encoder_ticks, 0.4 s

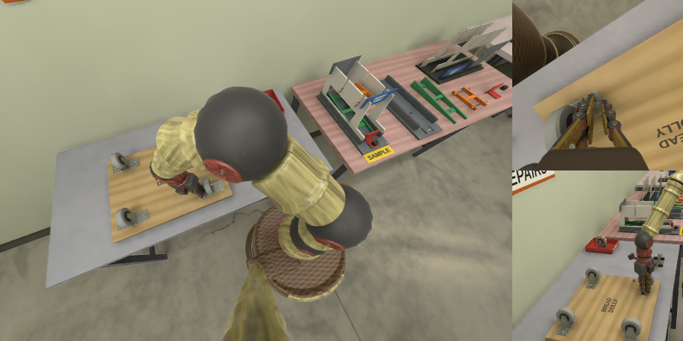R joints -51 6 34 103 -5 40 -104, 341 356 49, 1 -7 -100, 36 93 -6, 12. Torso joints 239. Camera 34 178 800, 40 -13 -91, -29 -96 0
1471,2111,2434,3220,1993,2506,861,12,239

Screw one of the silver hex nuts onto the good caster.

1469,2102,2446,3214,1988,2505,1503,0,239
